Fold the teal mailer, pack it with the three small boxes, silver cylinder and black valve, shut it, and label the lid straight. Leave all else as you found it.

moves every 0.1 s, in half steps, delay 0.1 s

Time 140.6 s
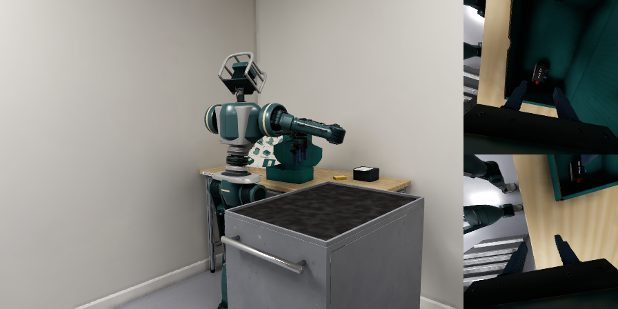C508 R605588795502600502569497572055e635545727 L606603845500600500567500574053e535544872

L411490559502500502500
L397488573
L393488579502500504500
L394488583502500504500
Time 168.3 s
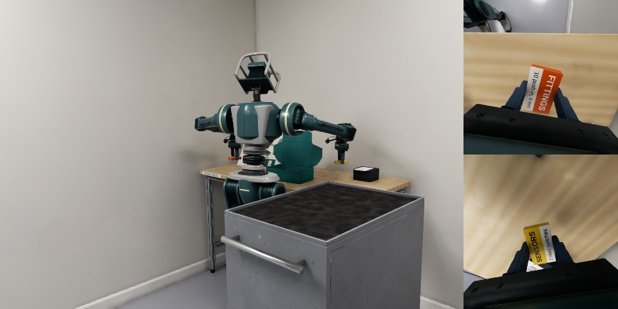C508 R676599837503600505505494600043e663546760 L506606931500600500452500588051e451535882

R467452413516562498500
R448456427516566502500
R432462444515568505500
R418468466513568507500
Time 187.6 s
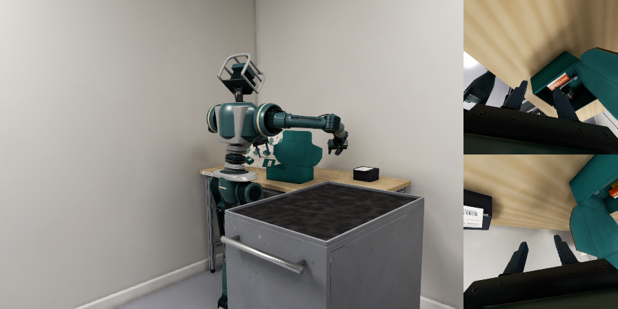C508 R664583834505560580400500506052e629530726 L557594883528594478596472501052e469541914

L503498534474438482500
L506496536474440482500
L508492539474440482500
L511492545474440482500
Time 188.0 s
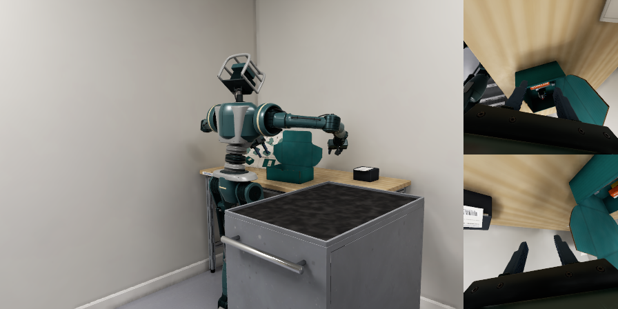C508 R664583834505560580400500506052e629530726 L558593889549585479580466549052e457540912

L513490551474440482500
L515488555472440483500
L518486557472440481500
L518482561472440481500
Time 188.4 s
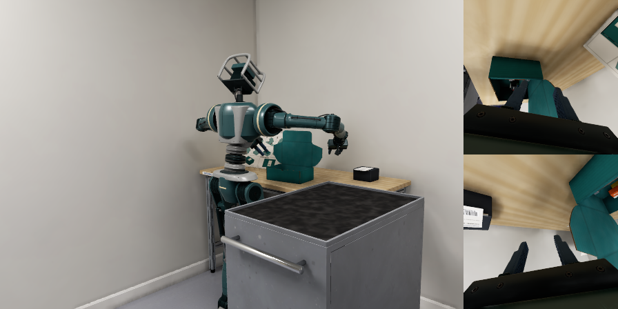C508 R664583834505560580400500506052e629530726 L561591900566574488547472584052e450538909

L518480562470440483500
L516478565470442483500
L516476563474446484500
L513480549481460488500e506498503
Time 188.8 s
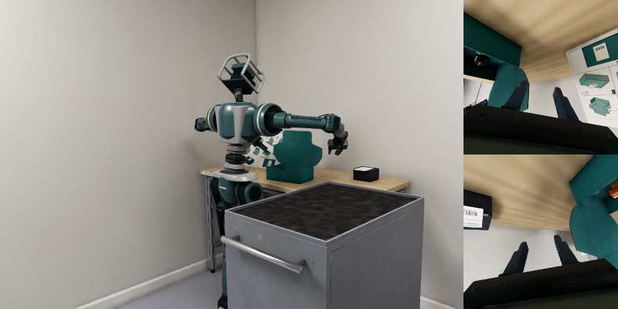C508 R664583834505560580400500506052e629530726 L565587915577563507499491600052e448538908

L509488531487474491500e506498503
L504494516494486497500
hold
L500500500
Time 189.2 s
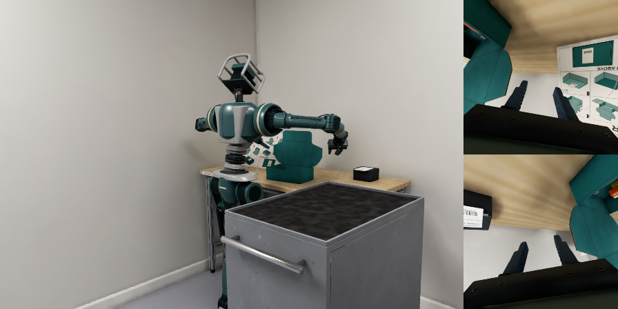C508 R664583834505560580400500506052e629530726 L567584920578560515482500598052e449538909

hold
R496500504 L504500500
R487500527 L521498492
R475500549 L536498482
R468502545 L538500476
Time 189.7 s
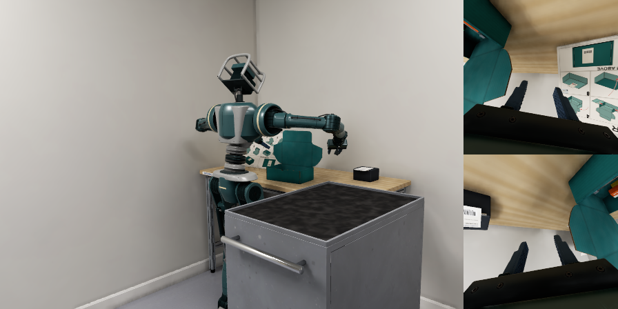C508 R662583836505560580400500506052e629530728 L568584920578560515482500598052e451539909

R469500529 L530500475
R471500513 L518498474500500498500
R475500507 L510498475
R478500504e502486504 L508500479
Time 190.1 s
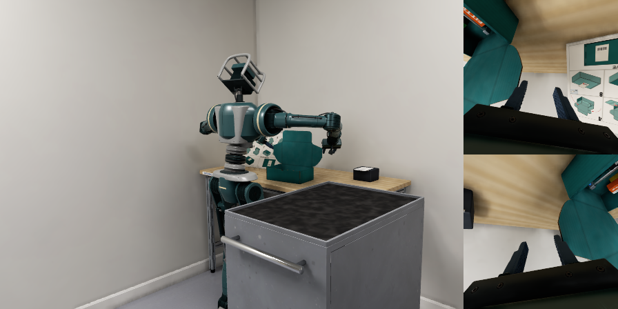C508 R655583844505560580400500506052e631528732 L575584914579560515482500598052e457544910

R479500506 L510502479
R475500507 L510502475
R472500505 L505502473
R472500503 L503502470
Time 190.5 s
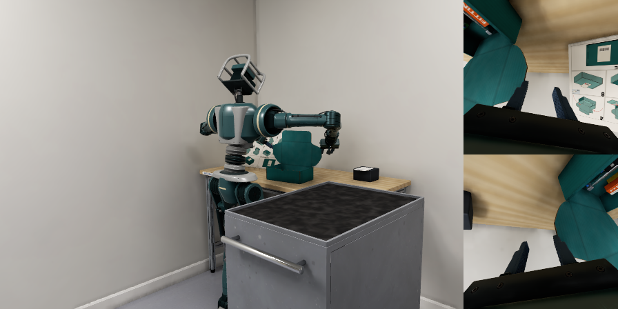C508 R654583843506560580400501507049e631526731 L575584912578560516481499598049e457545910

R470500501 L503502468
R474504497500496502500 L501506472498504500500
R477504492500494500500 L497502474500506500500
R473502493500492500500 L497502470500508500500
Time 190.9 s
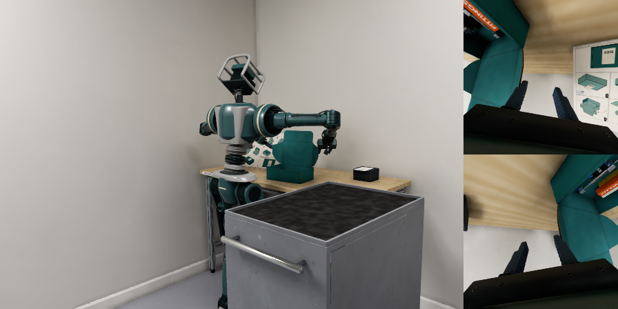C508 R649583842504560580400500505052e630525729 L574584907579560514483500598051e456546910

R469502495500490500500 L499500468500510500500
R470502501500482500500 L505502469500518502500
R472500505500476500500 L509502473500526502500
R475500511500472502500 L514500475498530500500e511488505
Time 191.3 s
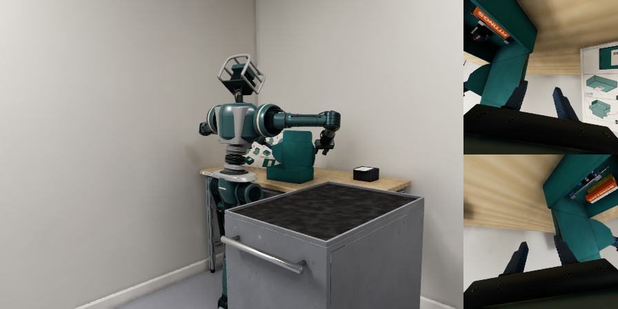C508 R643583841497560580400500496052e630527728 L573584901579560507491500600052e456545910

R471500515500468502500 L518500474498532500500e517486508
R470498521500466500500 L523500472500532500500
R470498523500466500508 L525500473500532500508
R475500529502468500500 L530500479500532500500
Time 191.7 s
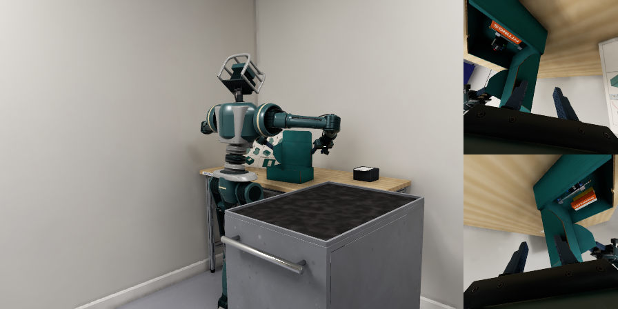C508 R637583844477561576404500472053e631532733 L578584895579560487516500599052e461543912

R481500530502470502505 L531500487500530500513
R483498530500472502500 L520500496500520498500
R483498528500474500500 L508500503
R480498524500476500500
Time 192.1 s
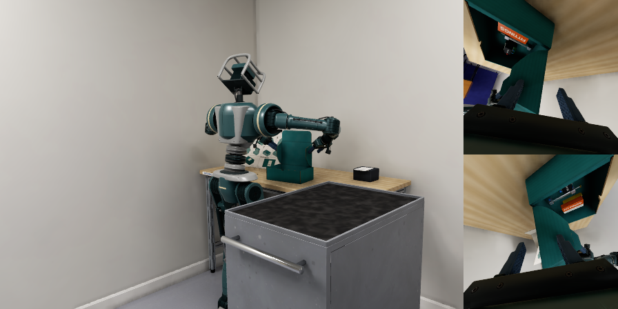C508 R633584849463560571411500453062e632535741 L583584893575560474533500595067e466545913

R478500520500476500487
R472500517500478500500
R465500516500482500483
R470500517500484500500
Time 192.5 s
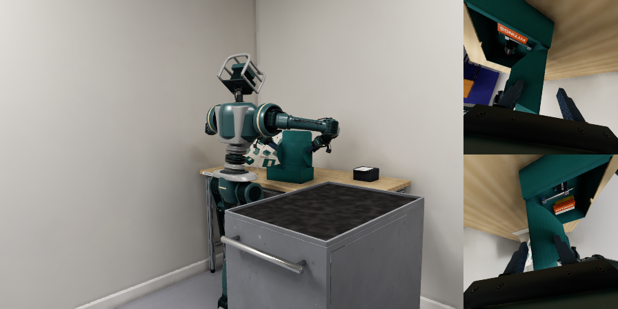C508 R628583854450560562422500437045e633537750 L583584893576560474533500594067e466545913

R474502523500484500488
R486502521500486500500
R494502517500486500488
R499500512500488500500
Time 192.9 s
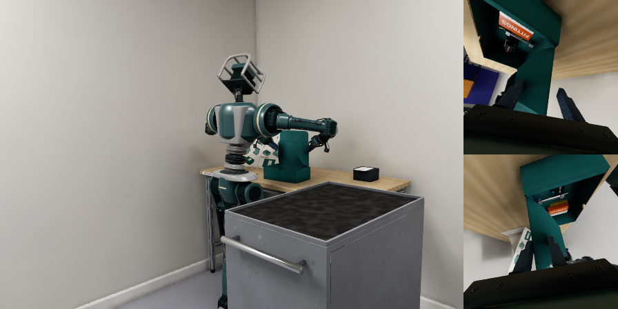C508 R624583858443560556430500429026e632538758 L583584894576560474533500594067e466545913

R501500510500490500490
R505500510500496500490
R507500507
R505500506500500500496
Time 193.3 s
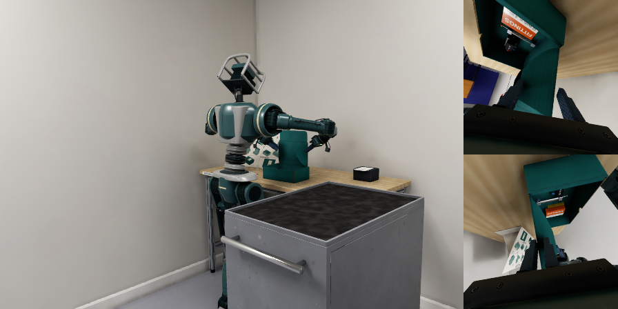C508 R624583860440560553434500425013e632538762 L583584894576560474533500594067e466545913

hold
hold
R500500500502500500495
R500500500502500500495
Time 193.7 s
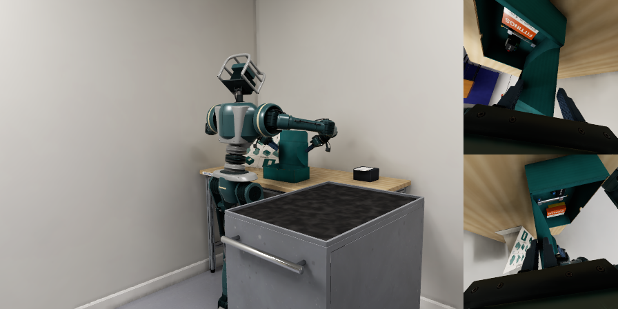C508 R625583861440560553434500425010e632538763 L583584894576560474533500594067e466545913

R498500498500500500500
hold
R500500500
R500500500500500500490
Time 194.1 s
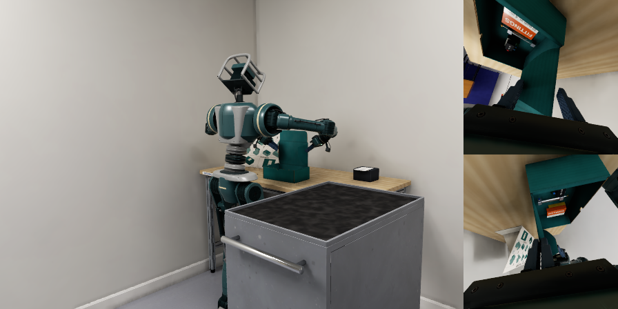C508 R625583860440560553434500425004e632538762 L583584893576560474533500594067e466545913

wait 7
L502500500
hold
hold
L502500500
hold
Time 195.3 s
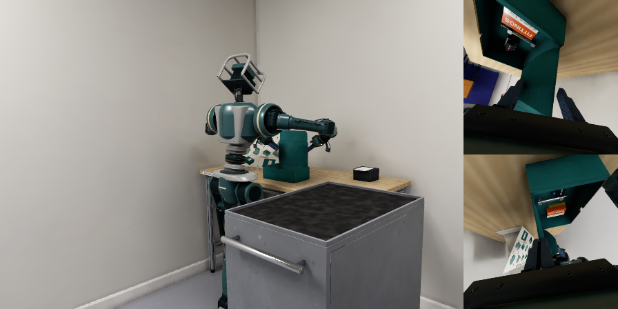C508 R625583860440560553434500425004e632538762 L583584893576560474533500594067e466545913

hold
L504500504
L509500507500502500482
L512500503500512500500
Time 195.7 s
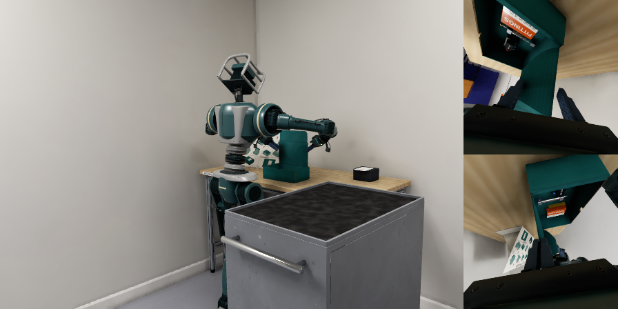C508 R625583860440560553434500425004e632538762 L584584894575560473533500594064e467545913

L512500497500524500500
L511498493498528500500
L511498493498530500500
L509498493500530500500
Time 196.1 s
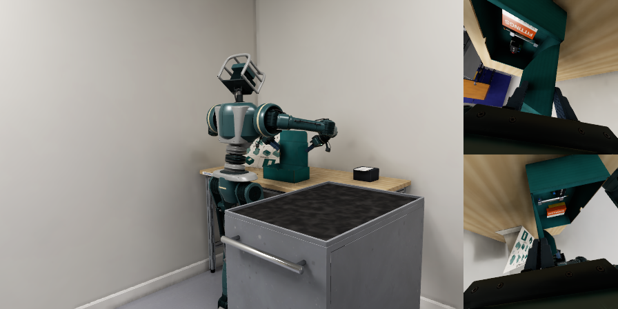C508 R625583860440560553434500425004e632538762 L586584893569560459551500586049e473548913

L511500491500528500490
L517500486500522500500
L521500484500518500482
L521500488500514500500
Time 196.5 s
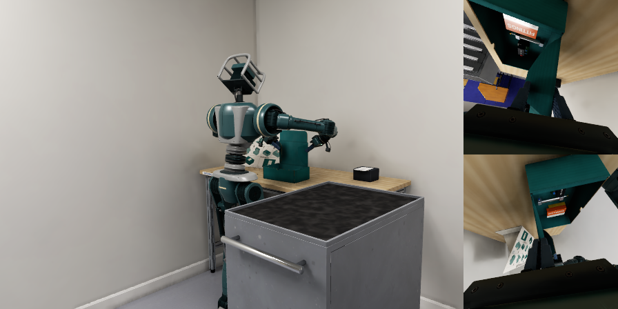C508 R625583860440560553434500425004e632538762 L588584891561560449564500577036e479549913

L518500496500512500490
L512500503500512500490
L509500505500510500490
L507500507500504500490
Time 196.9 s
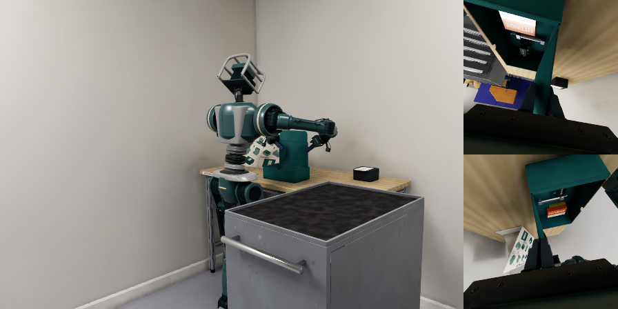C508 R625583860440560553434500425004e632538762 L592584891556560443571501570016e485551913

L507500505
L504500504
hold
hold
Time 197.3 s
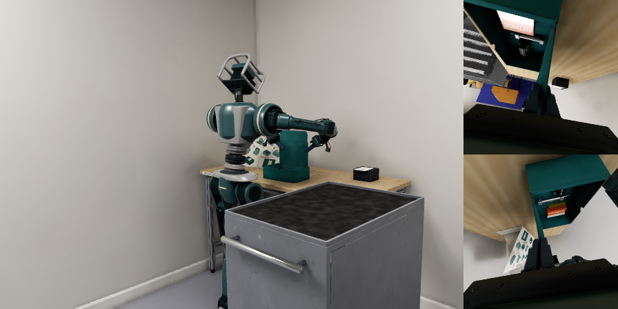C508 R625583860440560553434500425004e632538762 L593584891555560442572501569010e488551913

L502500502500500500495
L502500502500500500495
L500500500500500500495
L500500500
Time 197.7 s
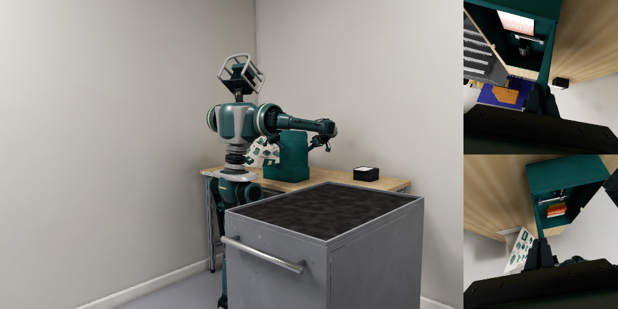C508 R625583860440560553434500425004e632538762 L593584892555560442572501569009e488551913

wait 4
R498500500500504500510 L500500500500498500510
R496500498500512500500 L500500498500498500505
R493500495500516500520 L496500496500498500514
R493500491500514500500e503492468 L493500493500494500500
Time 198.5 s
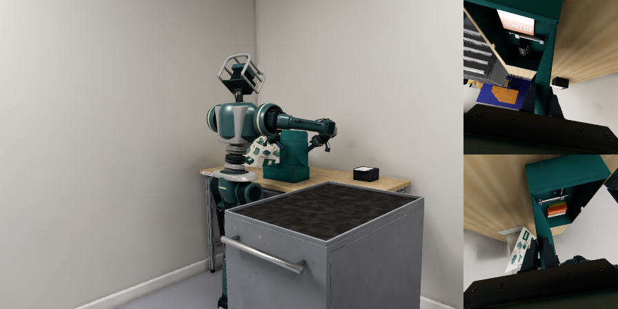C508 R624583860442560555431500428014e632538760 L593584891555560442572501570014e488551913

R493500491500512500520e503490474 L491502493500490500525
R491500489500510500500e504488478 L489502491502490500500
R493502491500508500500e502496480 L489502493500494500500
hold
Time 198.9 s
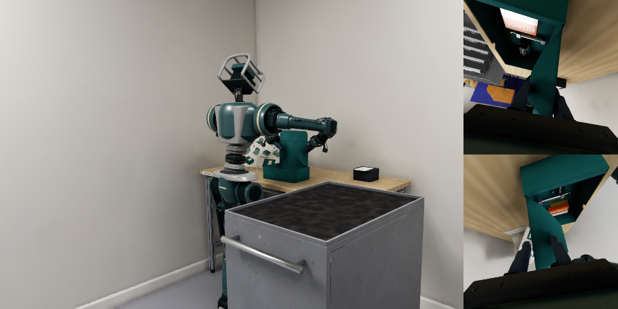C508 R623583858448560560424500434043e633536754 L591584890558560446568500573043e484550913

L500500500500498500500
R500500500
L500500500
hold
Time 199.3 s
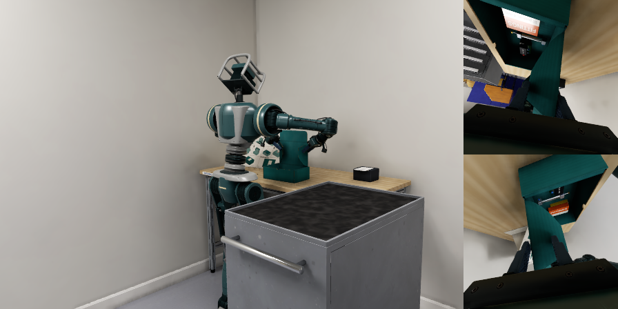C508 R622583858449560561423500436043e633536753 L590584890559560447567500574043e482550913

hold
R495500494500502500515 L494500497500498500515
R493500489500502500530 L489500491500496500530
R491498487500502500500 L485500489
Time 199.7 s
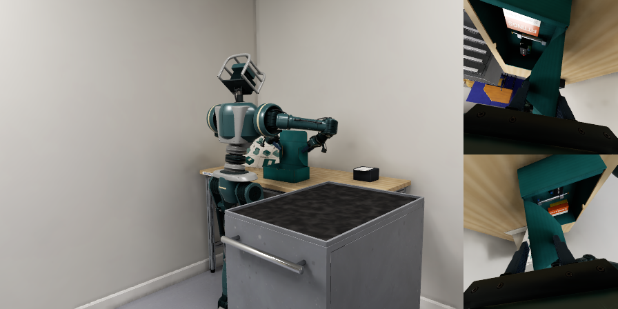C508 R622583857449560562423500436053e633536752 L589584889560560447566500575048e482550913

R493500487500502500526 L485500493500500500531
R498500484 L480502502
R504500480 L475502511
R518500474 L461500530e464488500
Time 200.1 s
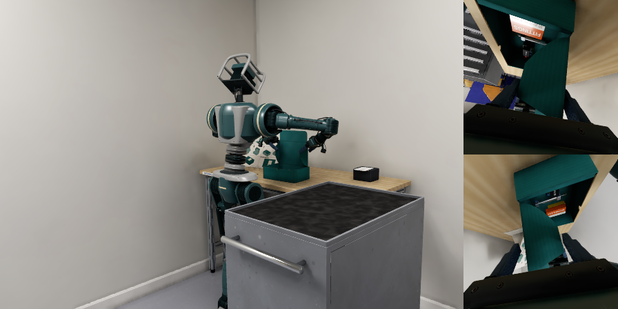C508 R621583854450560562422500437084e633536748 L586584889560560448566500575083e478550913

R527500469 L450498547e454484499
R537500464 L442498560e449482497
R537498464498500500500 L444502560498502498486e455486496
R528484479493498495500 L464508546496506496500e480500496
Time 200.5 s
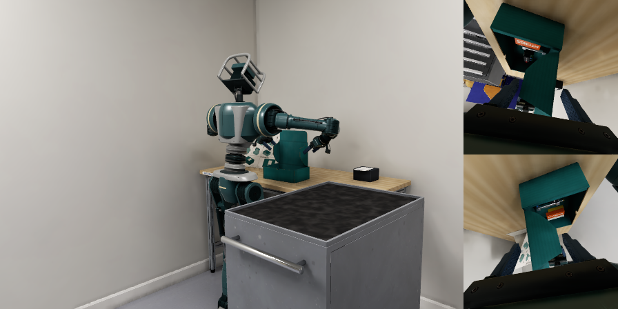C508 R627583847450560562422500437084e632536743 L575584899560560448566500576084e469547913

R518462498485498487500 L491518533493512495500
R519432512474496477500 L508534537489522491500
R522410516465496469500 L513552549487528487500
R515398527465496467500 L517566549487524487500
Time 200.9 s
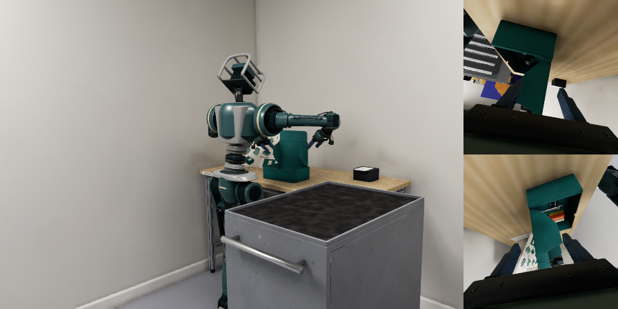C508 R632570847459577549424501435084e634524748 L573591909555552435576501565070e476552912

R500404536467496471500 L520576542491516491460
R474418557478498480500e485428588 L525582532495508494460
R445432578489498487500e477442591 L528582521500504498460
R427448590493498493500e469454596 L529572509500500500460
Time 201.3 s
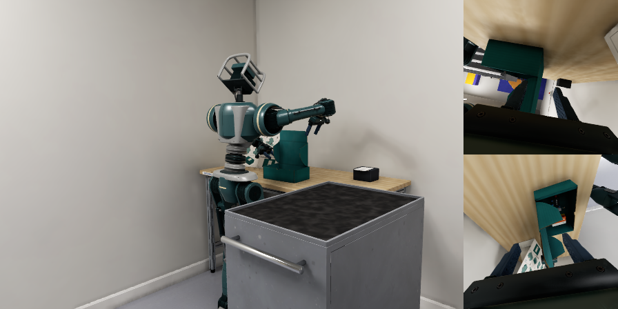C508 R627552859471589534425501434084e631508766 L578607916552546428581500559043e496559908

R417458593491498491500 L526558499500498502460
R415474593482498484500 L518538496502500502466
R413488591473498475462 L512524497
R418500585469496471500 L504512500
